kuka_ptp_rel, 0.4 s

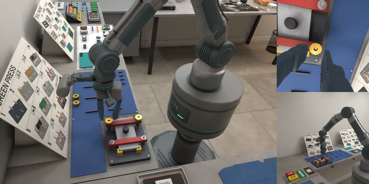R joints -3 29 106 -1 43 117, 569 21 79, 4 -1 -100, 92 -40 4, 32. Torso joints 106. Base. Camera 754 540 657, -41 -65 -64, -87 49 6

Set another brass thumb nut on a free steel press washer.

PTP_REL {A1 4.21, A2 0.48, A3 -1.51, A4 2.73, A5 0.97, A6 -46.63}
